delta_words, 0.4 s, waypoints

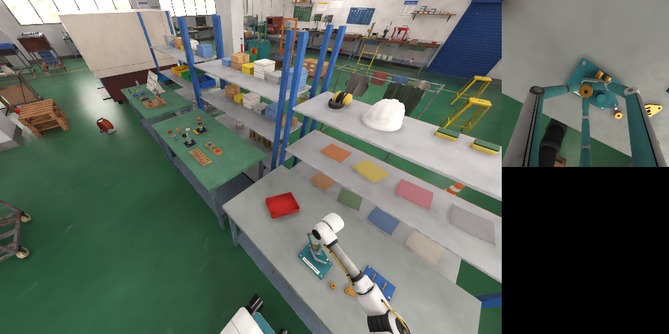R 367 1016 356, 0 100 0, 70 0 -71, 26, tips 0 -19 199, 18 10 199, -16 10 200. Base. Camera 1986, 0 71 71, 100 0 0

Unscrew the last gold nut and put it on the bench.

R right 0 tipaway 0 close 18t500514495i481490493m518489493
